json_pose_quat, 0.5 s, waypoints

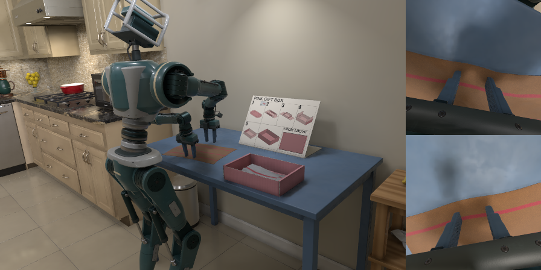R 499 68 839, 0 -1 -100, 18 -98 1, 44. L 301 24 815, 14 3 -99, -17 99 1, 44. Base. Camera -702 -1204 1374, 64 72 -28, 73 -68 -7
{"right": {"position": [0.499, 0.068, 0.839], "rotation": [0.006, 0.996, 0.090, -0.002], "gripper": 0.044}, "left": {"position": [0.301, 0.024, 0.815], "rotation": [0.072, -0.085, 0.994, 0.009], "gripper": 0.044}, "base": [0.000, 0.000, 0.000]}

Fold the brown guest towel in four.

{"right": {"position": [0.494, 0.076, 0.810], "rotation": [0.004, 0.994, 0.108, 0.000]}, "left": {"position": [0.301, 0.025, 0.811], "rotation": [0.074, -0.104, 0.992, 0.010]}}
